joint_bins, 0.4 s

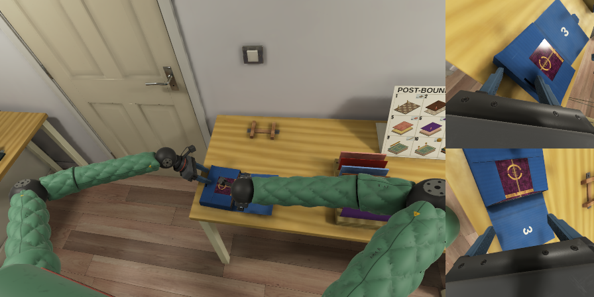R joints 90 38 -113 126 -132 63 10, 647 -34 95, 42 19 -89, 91 -2 42, 110. L joints 61 56 -83 110 -90 41 -13, 719 159 43, 17 -65 -74, -85 -48 22, 67. Torso joints 694. Base. Camera 147 -259 1098, 54 29 -79, 28 -95 -16

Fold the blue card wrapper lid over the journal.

128 138 110 153 67 170 152 255 129 128 128 128 129 129 128 154 126 128 128 128
